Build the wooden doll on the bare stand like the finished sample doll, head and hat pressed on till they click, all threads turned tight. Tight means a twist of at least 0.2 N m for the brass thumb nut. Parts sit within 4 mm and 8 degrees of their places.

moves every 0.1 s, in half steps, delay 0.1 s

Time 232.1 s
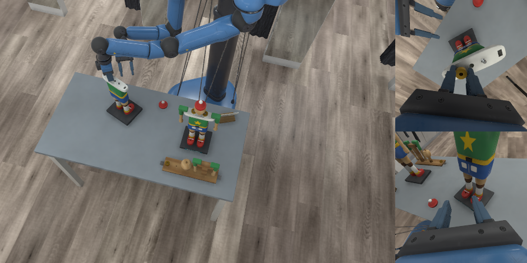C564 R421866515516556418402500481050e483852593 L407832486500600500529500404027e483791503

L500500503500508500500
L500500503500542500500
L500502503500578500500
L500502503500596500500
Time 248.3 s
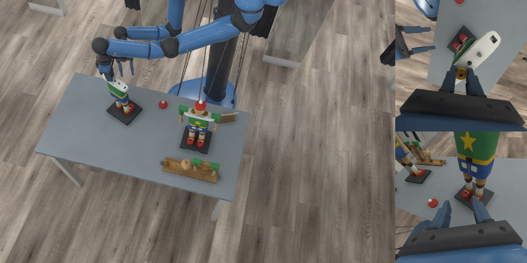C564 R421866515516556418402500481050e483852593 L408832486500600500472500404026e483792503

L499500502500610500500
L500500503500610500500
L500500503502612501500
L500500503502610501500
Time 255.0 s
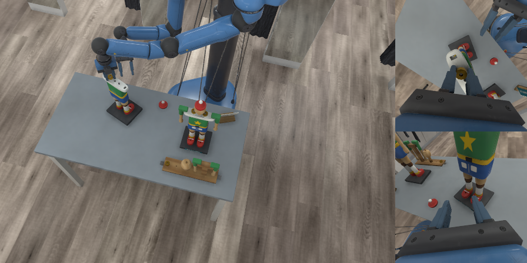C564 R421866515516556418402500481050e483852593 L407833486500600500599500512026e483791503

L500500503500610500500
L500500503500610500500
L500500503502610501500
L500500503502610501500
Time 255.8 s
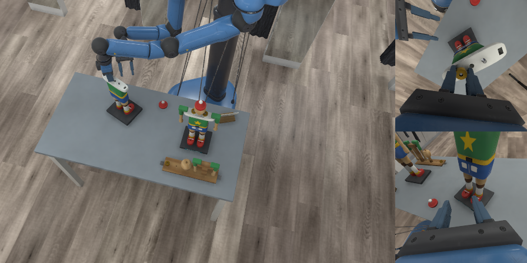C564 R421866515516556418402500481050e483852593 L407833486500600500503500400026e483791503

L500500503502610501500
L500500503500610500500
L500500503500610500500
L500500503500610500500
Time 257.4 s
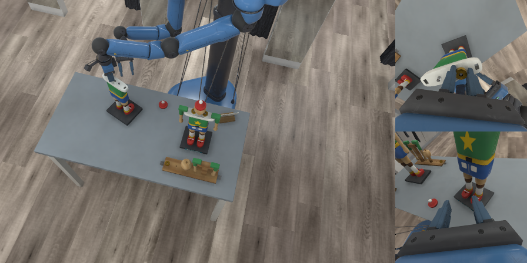C564 R421866515516556418402500481050e483852593 L407833486500600500458500591026e483792503

hold
L500500503500500500513
hold
hold
L502498501500498500500
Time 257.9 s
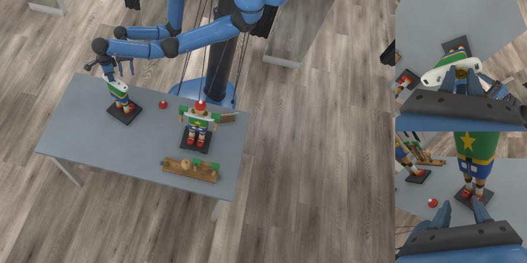C564 R421866515516556418402500481050e483852593 L407833487500600500459500591039e483792504

L501498498500480500500
L501500498500438500500
L500500500500404500500
L500498500500392500500
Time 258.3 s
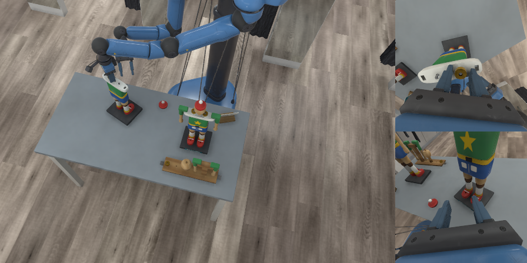C564 R421866515516556418402500481050e483852593 L407833487500600500432500574039e483792503

L500498500500392500500
L500498500500390500500
L500500500500390500500
L500500500500390500500
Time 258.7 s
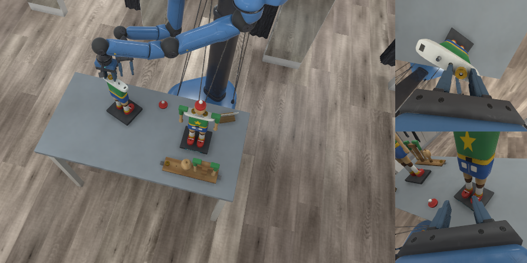C564 R421866515516556418402500481050e483852593 L407833487500600500400500500039e484792503

L500500500500390500500
L500498500500390500500
L502498501500390500500
L502500501500390500500
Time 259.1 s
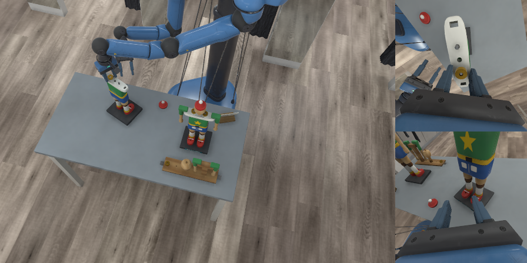C564 R421866515516556418402500481050e483852593 L407833487500600500433500426039e484792503

L500500500501390498500
L500500500501390498500
L500498500500390500500
L502500501500390500500
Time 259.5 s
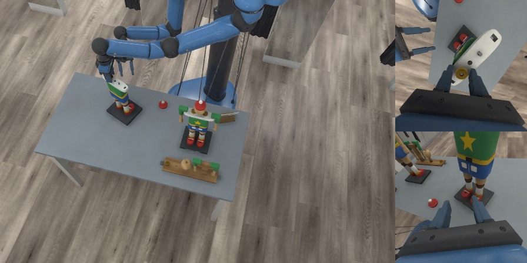C564 R421866515516556418402500481050e483852593 L407833487500600501500501400039e483792503

L500500500500390500500
L500498500500390500500
L500498500500390500500
L500500500500390500500
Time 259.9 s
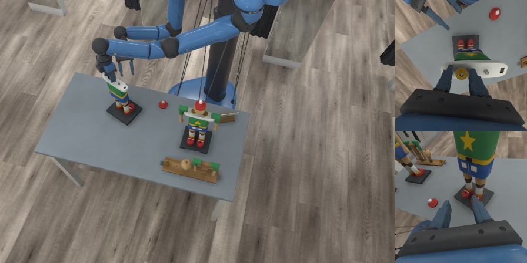C564 R421866515516556418402500481050e483852593 L407833487500600500581500441039e484792503

L500500500500390500500
L502498501500390500500
L502498501500390500500
L500500500500390500500
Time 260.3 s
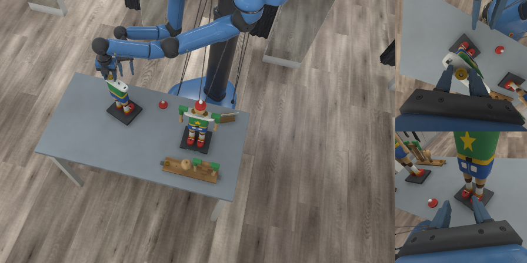C564 R421866515516556418402500481050e483852593 L407833487500600500598500520039e484792504

L500500500500390500500
L500500500500390500500
L500500500500390500500
L500498500500390500500
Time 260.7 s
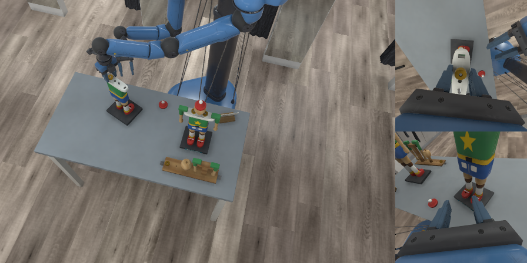C564 R421866515516556418402500481050e483852593 L407833487500600500550500586039e483792504

L503498500500408500500
L503500500500450500500
L500500500
hold
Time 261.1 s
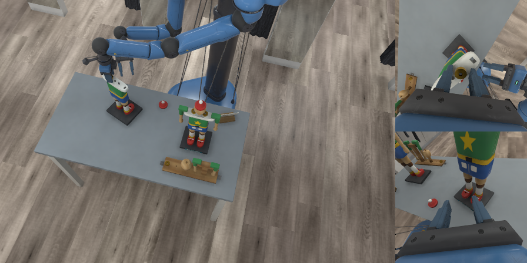C564 R421866515516556418402500481050e483852593 L408833487500600500499500600039e484792503

L500498500500500500461
hold
hold
L500500500
hold
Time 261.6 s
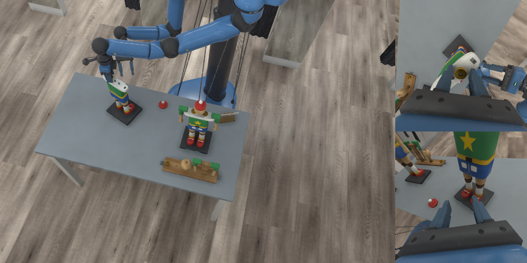C564 R421866515516556418402500481050e483852593 L407833486500600500499500600027e483792503

hold
hold
hold
L500500503500518500500
L500500503500556500500
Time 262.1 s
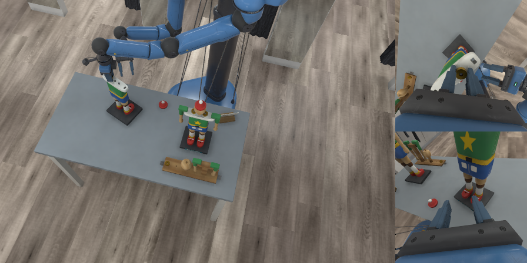C564 R421866515516556418402500481050e483852593 L407833486500600500504500600026e483792503

L500500503500588500500
L500500503500600500500
L500500503500602500500
L500500503500602500500
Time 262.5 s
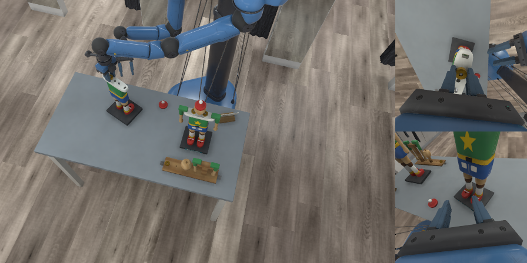C564 R421866515516556418402500481050e483852593 L407833486500600500568500573026e483792503

L500500503500602500500
L500500503500602500500
L500500503500602500500
L500500503500602500500
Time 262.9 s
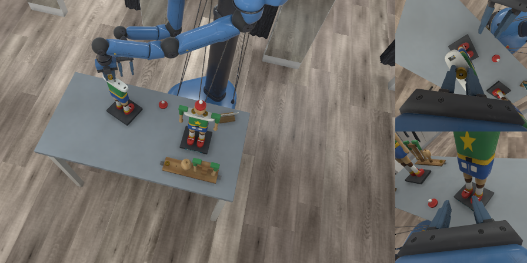C564 R421866515516556418402500481050e483852593 L407833486500600500599500514026e483792503

L500500503500602500500
L500500503500602500500
L500500503500604500500
L500500503500604500500
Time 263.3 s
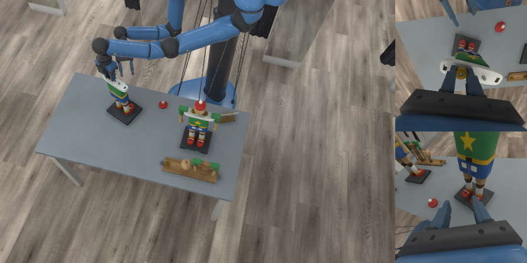C564 R421866515516556418402500481050e483852593 L407833486500600500575500433026e484792504

L500500503501602498500
L500500503501602498500
L500500503500602500500
L500500503502602501500
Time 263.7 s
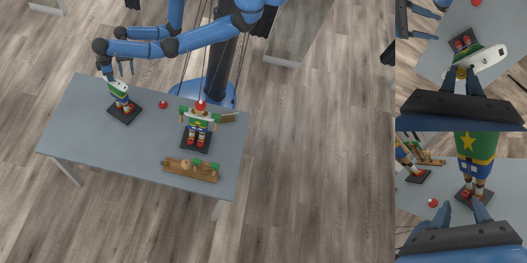C564 R421866515516556418402500481050e483852593 L407833486500600500516500401026e483792503

L500500503500602500500
L500500503500602500500
L500500503500602500500
L500500503500602500500
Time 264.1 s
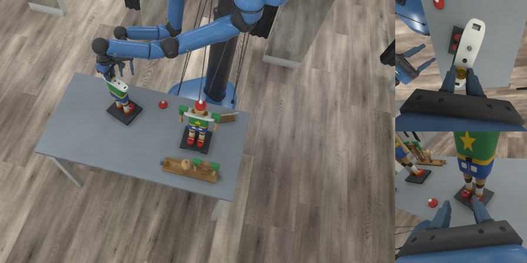C564 R421866515516556418402500481050e483852593 L407833486500600500443500418026e484792503

L500500503500598500500
L500500503500584500500
L500500503500574500500
L500500503500572500500
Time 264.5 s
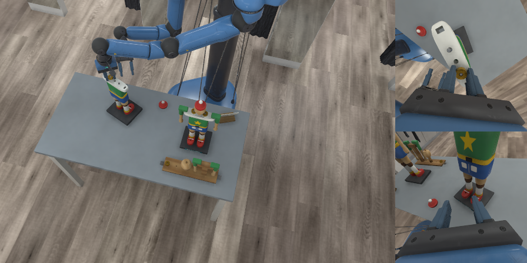C564 R421866515516556418402500481050e483852593 L407833486500600500402500479026e484792504

L502500501500570500500
L500500500500570500500
L500500500500572500500
L500500500502572501500
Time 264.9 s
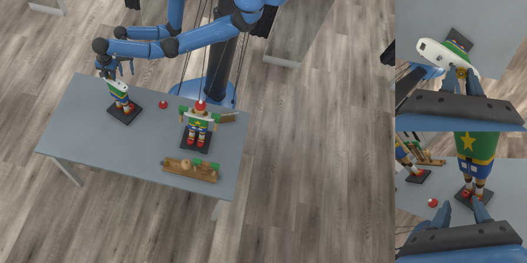C564 R421866515516556418402500481050e483852593 L408833487500600500405500531026e484792504

L500500500502572501500
L498500499500572500500
L500500500500572500500
L499500502500572500500
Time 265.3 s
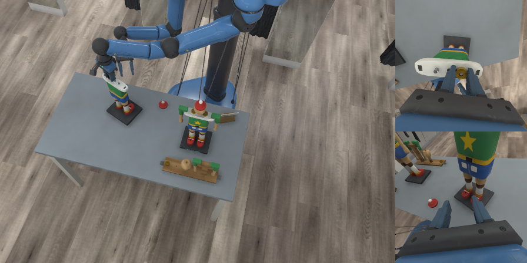C564 R421866515516556418402500481050e483852593 L408833487500600500434500575027e484792503

L499500502500560500500
L499500502500534500500
hold
hold
